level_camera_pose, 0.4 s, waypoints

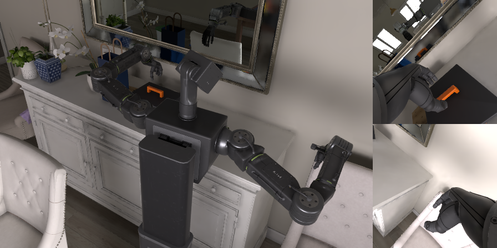R 573 926 1080, -19 98 7, 36 0 93, 22, tips 13 15 105, 13 63 106, 5 36 62, -8 34 55, -18 33 50. L -134 879 1722, 2 100 0, -58 1 -81, 49, tips 13 -8 104, 18 -70 105, 3 -69 105, -10 -70 103, -23 -72 92. Base. Camera 2078, 2 57 82, 100 -4 0
R643732520481598507536500593022t500500500i500500500m500500500r500500500l500500500 L466720681502600500442501419049t500500500i500500500m500500500r500500500l500500500 B500500500

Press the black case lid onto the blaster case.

done
